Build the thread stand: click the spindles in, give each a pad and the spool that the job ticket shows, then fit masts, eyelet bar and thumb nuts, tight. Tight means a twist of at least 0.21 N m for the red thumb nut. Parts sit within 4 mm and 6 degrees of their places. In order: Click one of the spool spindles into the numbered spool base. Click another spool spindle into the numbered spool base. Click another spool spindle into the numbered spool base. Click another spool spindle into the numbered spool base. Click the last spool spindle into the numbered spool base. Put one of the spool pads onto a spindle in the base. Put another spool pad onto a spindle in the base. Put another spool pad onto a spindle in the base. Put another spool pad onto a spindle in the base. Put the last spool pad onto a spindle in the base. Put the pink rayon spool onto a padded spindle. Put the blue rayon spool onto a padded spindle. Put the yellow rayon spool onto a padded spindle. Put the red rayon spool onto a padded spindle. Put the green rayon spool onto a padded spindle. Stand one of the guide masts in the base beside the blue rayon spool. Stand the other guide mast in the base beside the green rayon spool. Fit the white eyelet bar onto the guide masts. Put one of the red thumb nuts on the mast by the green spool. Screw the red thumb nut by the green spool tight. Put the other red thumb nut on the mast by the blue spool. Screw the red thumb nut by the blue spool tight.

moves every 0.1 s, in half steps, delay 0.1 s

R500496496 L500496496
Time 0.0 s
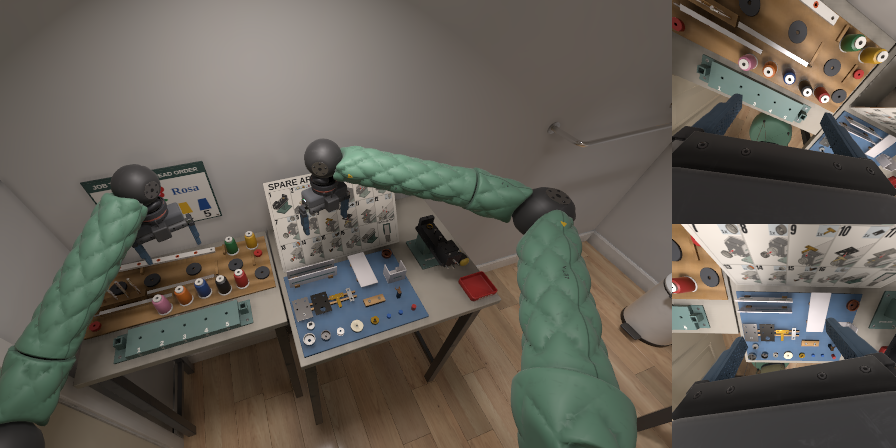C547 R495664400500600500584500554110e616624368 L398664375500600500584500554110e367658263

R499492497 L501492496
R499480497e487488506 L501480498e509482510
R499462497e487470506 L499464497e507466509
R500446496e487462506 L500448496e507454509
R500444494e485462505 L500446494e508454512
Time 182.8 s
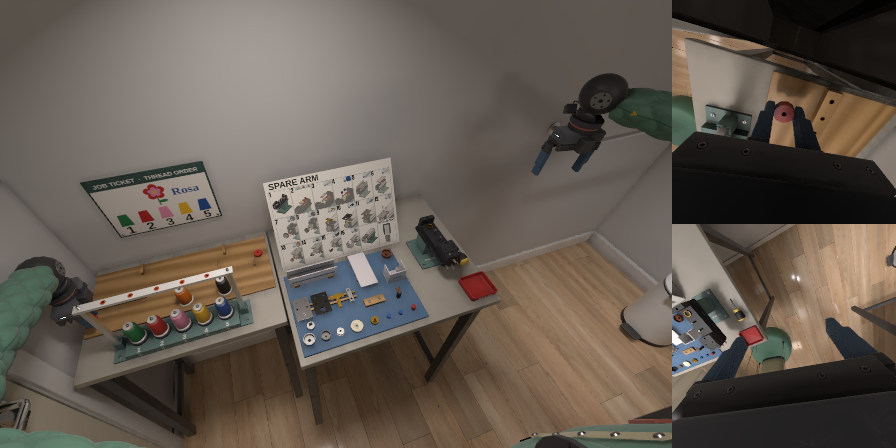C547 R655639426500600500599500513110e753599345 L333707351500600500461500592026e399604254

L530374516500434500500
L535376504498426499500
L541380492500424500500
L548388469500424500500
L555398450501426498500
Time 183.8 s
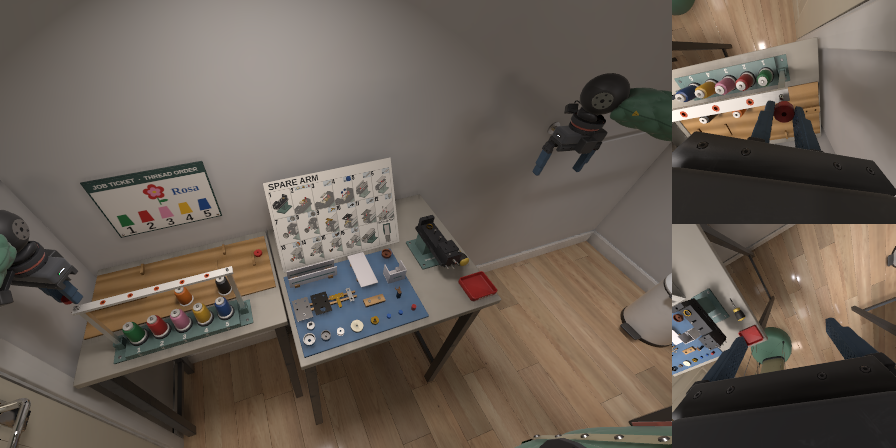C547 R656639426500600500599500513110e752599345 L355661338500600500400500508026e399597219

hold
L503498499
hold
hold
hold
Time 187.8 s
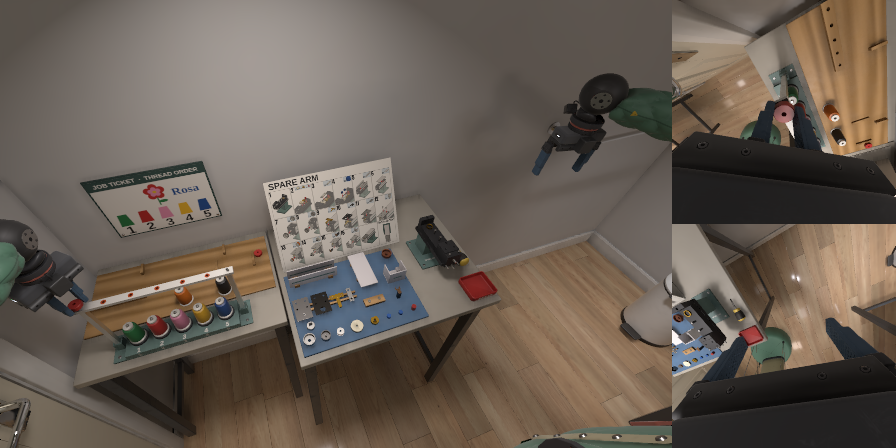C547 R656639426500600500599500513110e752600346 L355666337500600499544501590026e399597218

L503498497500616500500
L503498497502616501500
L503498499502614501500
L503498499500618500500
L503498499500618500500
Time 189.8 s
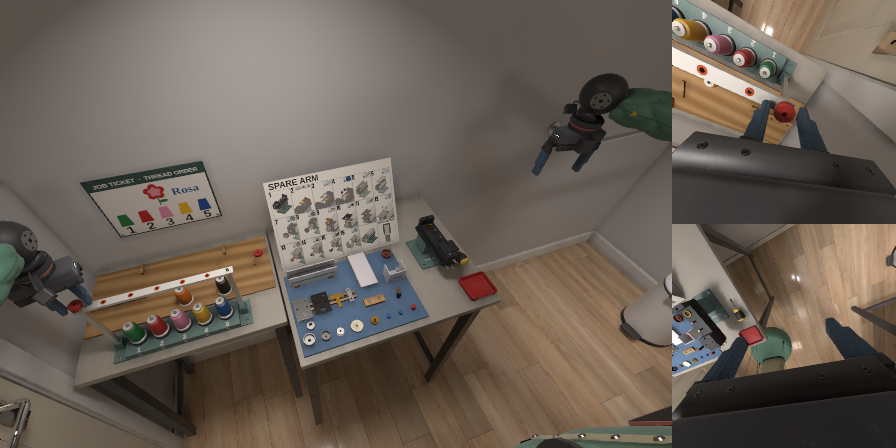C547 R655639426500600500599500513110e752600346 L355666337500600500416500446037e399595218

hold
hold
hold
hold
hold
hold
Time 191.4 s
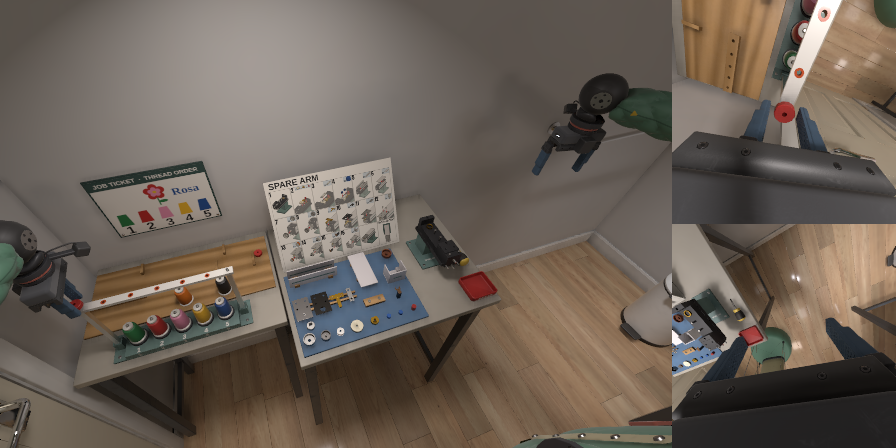C547 R656639426500600500599500513110e752600346 L355666337500600500552500415037e399594218

L503496499500380500500
L503496499500380500500e496510518
L503496497500382500500
L503494497500382500500
L501494496500382500500
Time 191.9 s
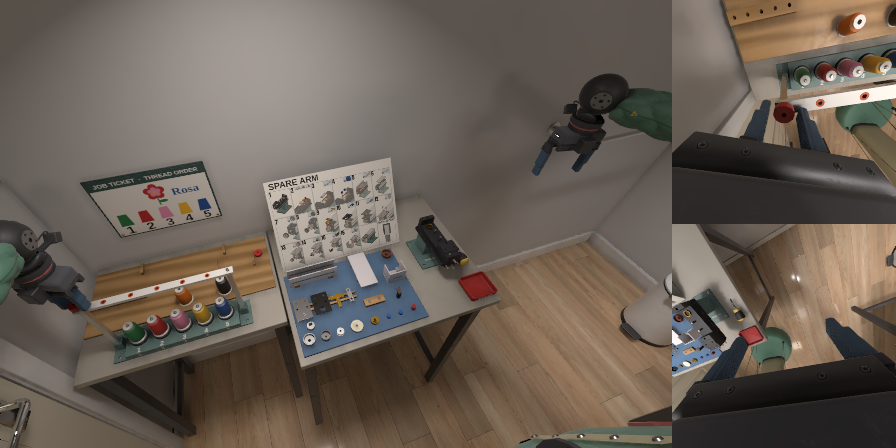C547 R656639426500600500599500513110e752600346 L355666337500600500600500502037e399595218

L503496499500382500500
L503498499500382500500
L503496499500382500500
L501494498502384501500
L503496497502380501500
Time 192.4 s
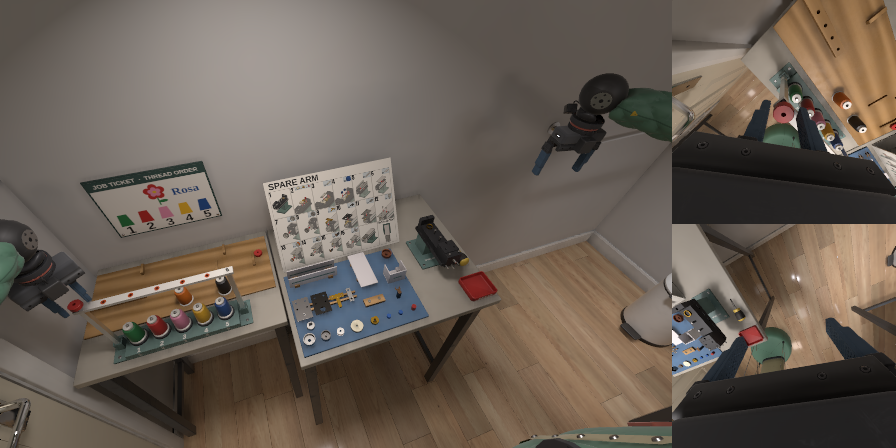C547 R656639426500600500599500513110e752600346 L355665337500600499549500587037e399594219

L503496497500382500500
L503496497500382500500
L503496499500382500500
L503496497500382500500
L503496499500382500500
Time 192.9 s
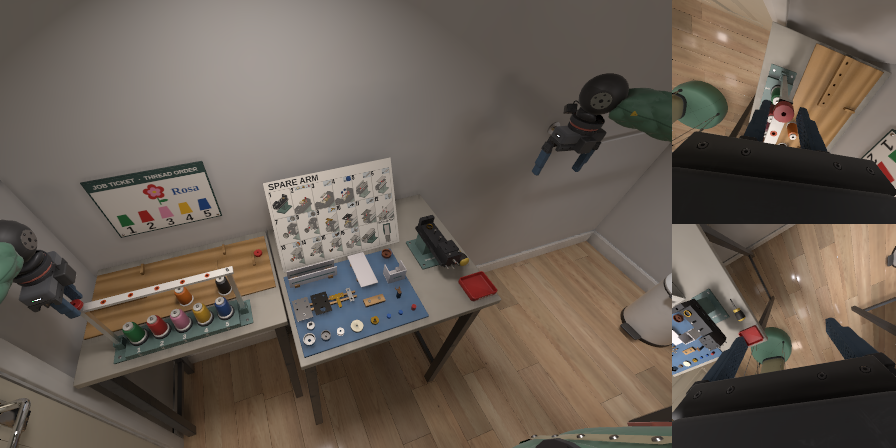C547 R656639426500600500599500513110e752600346 L355666337500600500441500581037e399594219

L501496498500380500500
L503496499500382500463
L503496497500414500500
L503494497499460502500
hold
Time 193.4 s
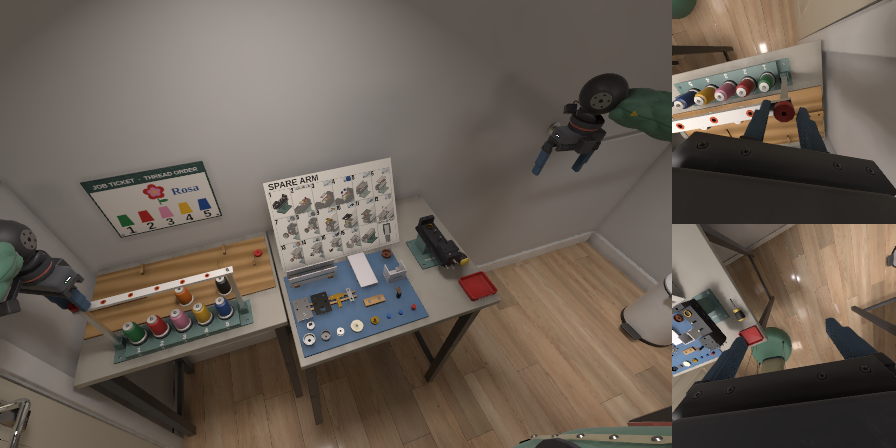C547 R655639426500600500599500513110e752600346 L355666337501600500400501504027e399593219

hold
L501496498502534501500
L501496498502578501500
L503496497500608500500
L503496499500618500500
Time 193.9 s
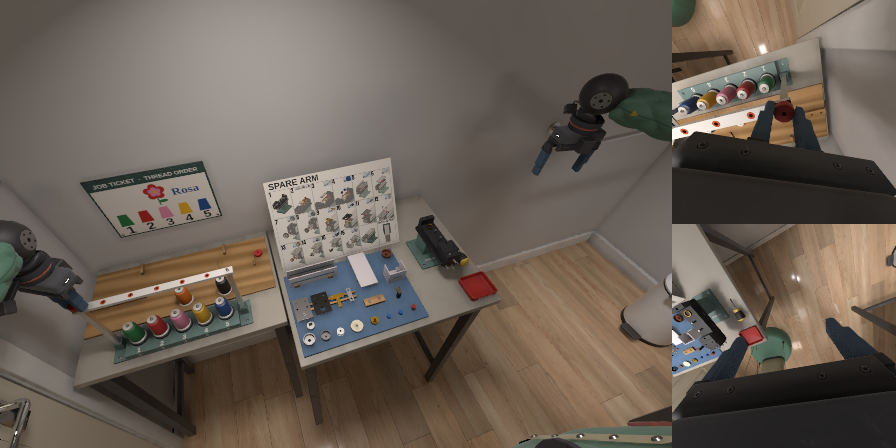C547 R656639426500600500599500513110e752600346 L355666337500600500404500527027e399593218

L503496499500616500500
L503496499500620500500
L503496497502618501500
L501496496502618501500
L501496498500616500500
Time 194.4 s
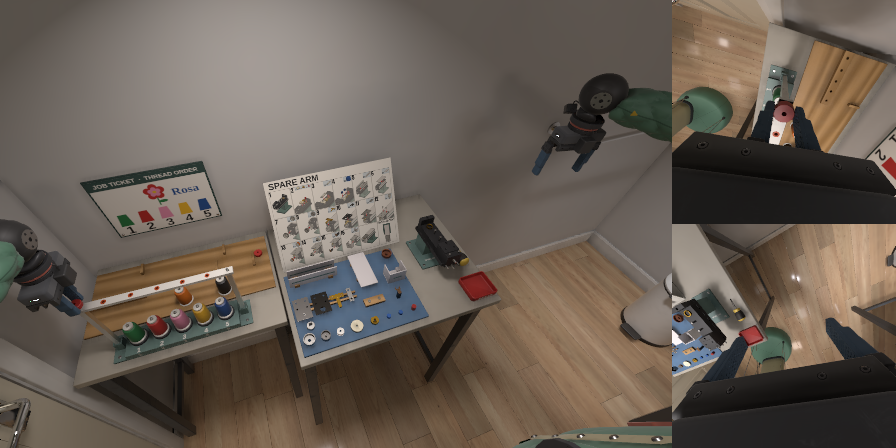C547 R655639426500600500599500513110e752600346 L355666337500600499475501597027e399593219

L503496499500616500500
L503496499500618500500
L503496499502618501500
L503496499502616501500
L503496499500620500500
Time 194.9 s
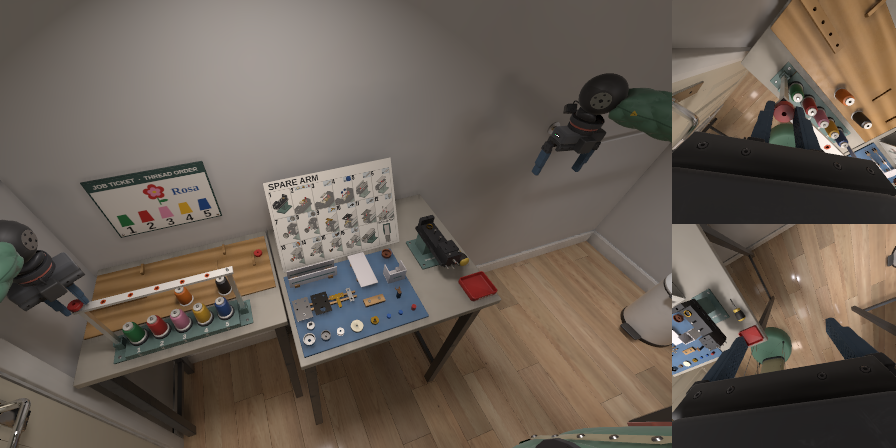C547 R655639426500600500599500513110e752600346 L355666337500600500570500571027e399592219

L503496499500618500500
L503496499500616500500
L503496497500616500500
L503496497500620500500
L503496499500620500500
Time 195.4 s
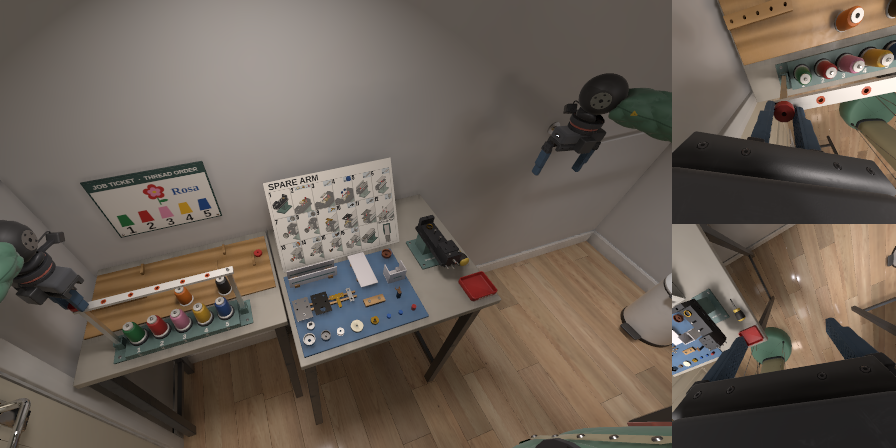C547 R656639426500600500599500513110e752600346 L355666337500600500597500476027e399592219

L503496499500618500500
L503496499500618500500
L503496497500620500500
L503496497500620500500
L503496497500620500500
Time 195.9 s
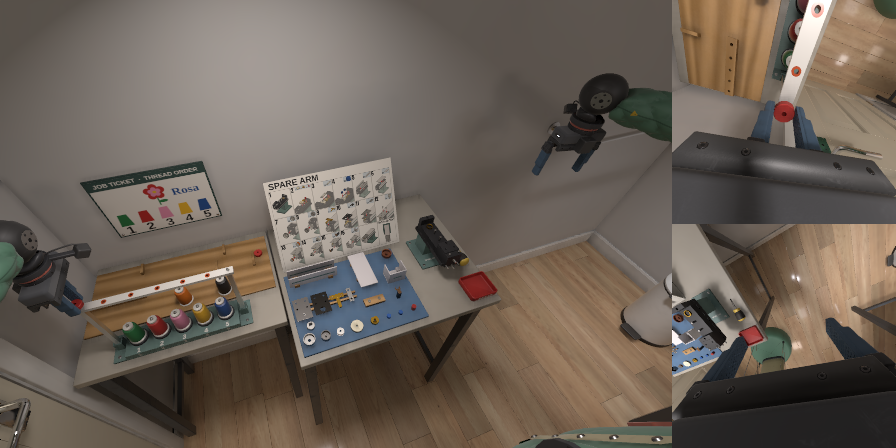C547 R656639426500600500599500513110e752600346 L355666337500600500528500404027e399591219

L503496499500618500500
L503496499500620500500
L503496497500618500500
L503496497500596500510
L503496499500554500500
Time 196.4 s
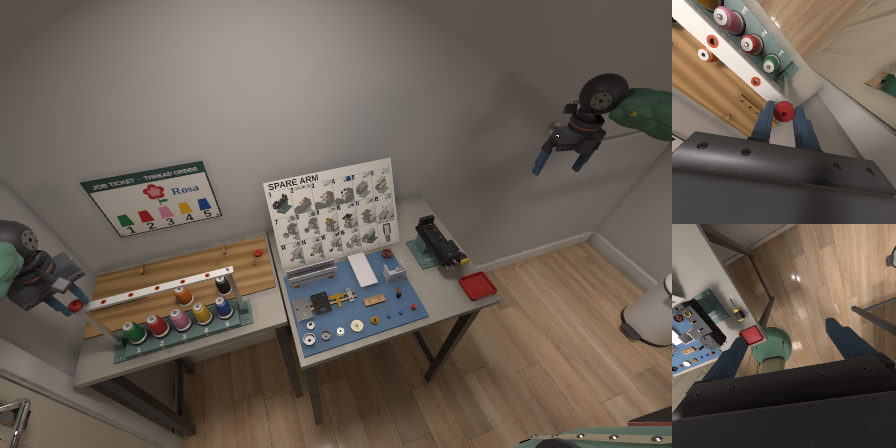C547 R656639426500600500599500513110e752600346 L355666337500600500424500435027e399591219

hold
hold
Le496520509
Le496522509
Le496520509
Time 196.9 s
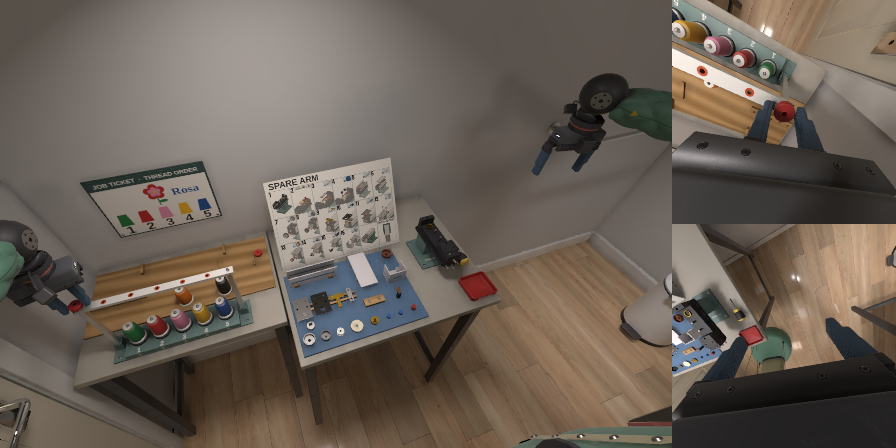C547 R655639426500600500599500513110e752600346 L355666337500600500415500447037e399592219

L501496496
hold
hold
hold
hold
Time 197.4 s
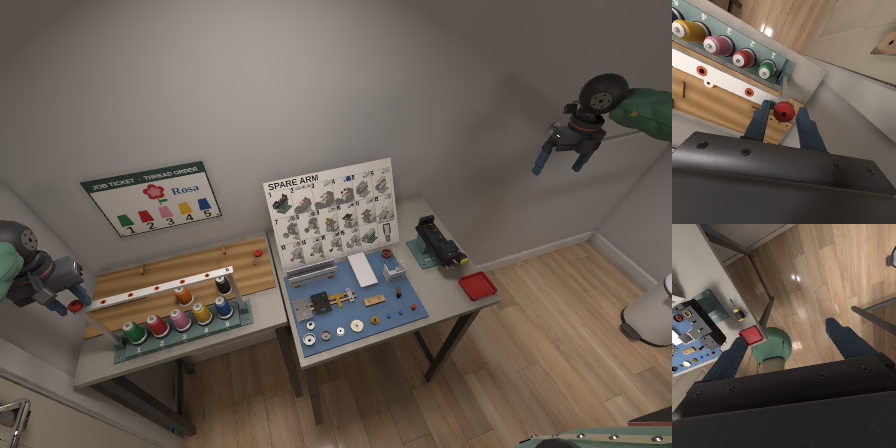C547 R656639426500600500599500513110e752600346 L355666337500600500415500447037e399591219

hold
hold
hold
hold
hold
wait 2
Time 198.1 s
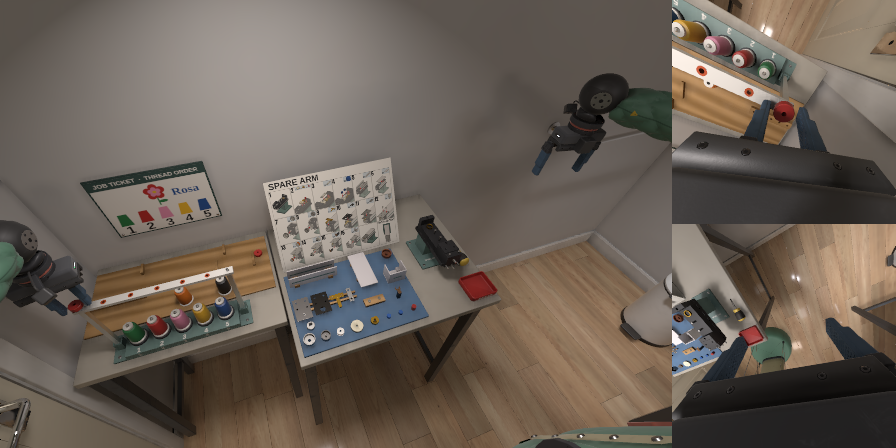C547 R656639426500600500599500513110e752600346 L355666337500600500415500447037e399591219

L503494499500454500500
L503494499502408501500
L503496497502382501500
L503496497500380500500
L503496497500384500500
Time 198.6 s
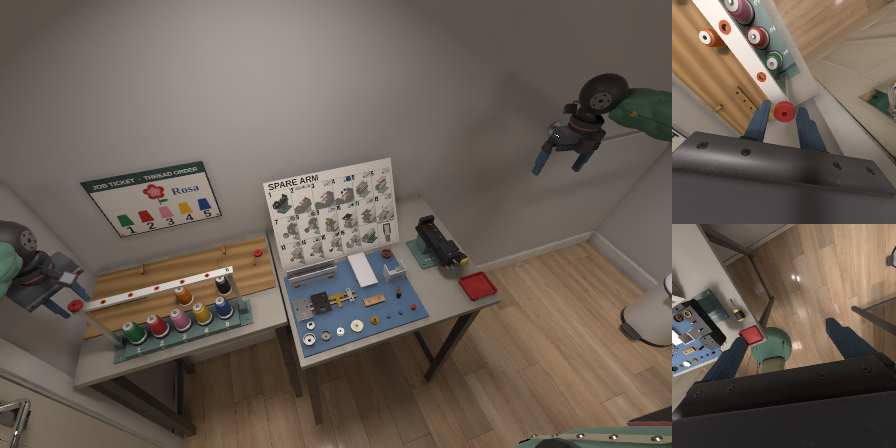C547 R655639426500600500599500513110e752600346 L355666337500600500462500407037e399591218

L503496499500382500500
L503496499500382500500
L503496497500382500500
L503496497500384500500
L501494496500384500500
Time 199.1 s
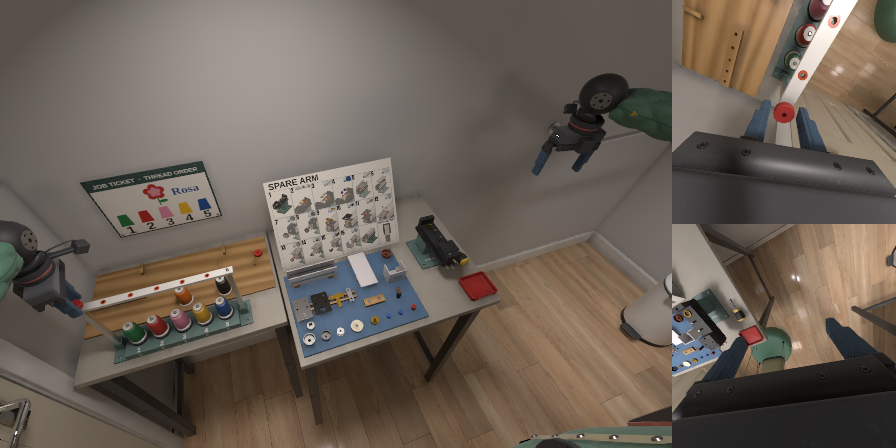C547 R655639426500600500599500513110e752600346 L355666337500600500561500421037e399591219

L503494499500384500500
L503496499500380500500
L503496499500380500500
L503496497500380500500
L503496497500384500500e495518513
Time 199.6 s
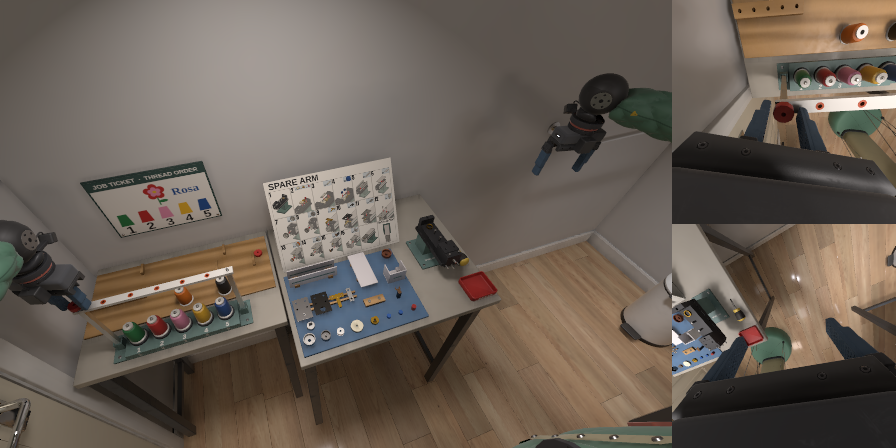C547 R656639426500600500599500513110e752600346 L355666337500600500599500513037e399590219

L503496497500382500500
L503494499500384500500
L501498496500384500500
L503496499500382500500
L503494499500382500500
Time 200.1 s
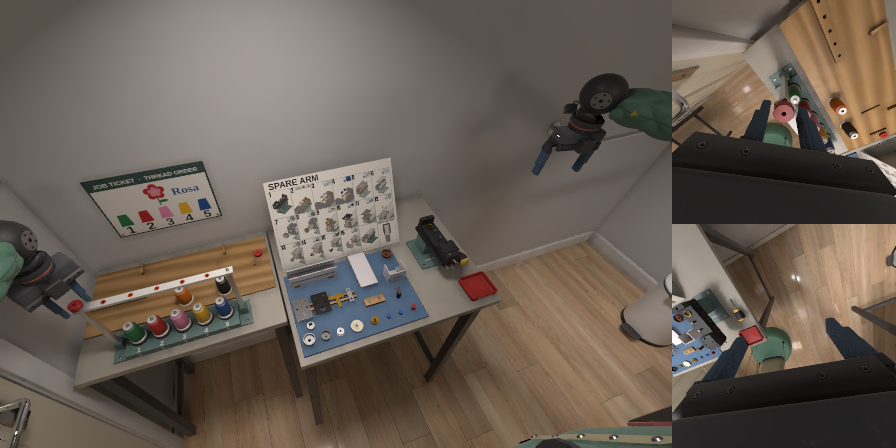C547 R655639426500600500599500513110e752600346 L355666337500600500530500595037e399591219

L503496499500380500500
L501496496500382500500
L503496497500382500500
L503496499500382500500
L503496499500384500500
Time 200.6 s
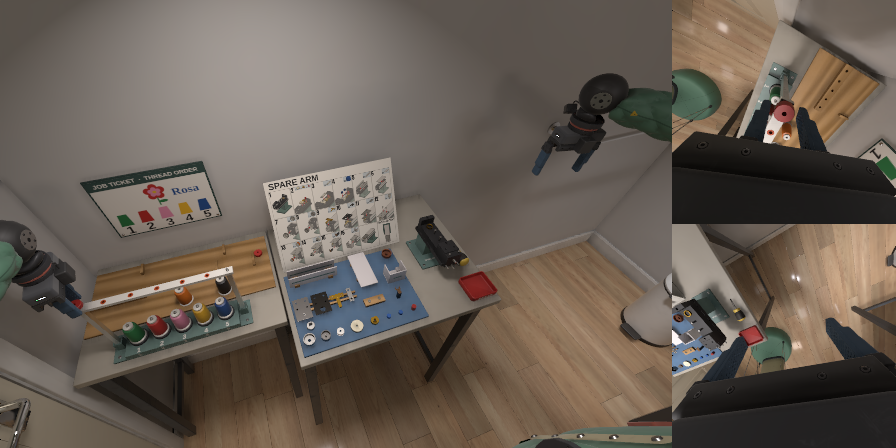C547 R655639426500600500599500513110e752600346 L355666337501600500440501580037e399591219

L503496499499384502500
L501496496499386502463
L503496497502416501500
L503494497502460501500
hold
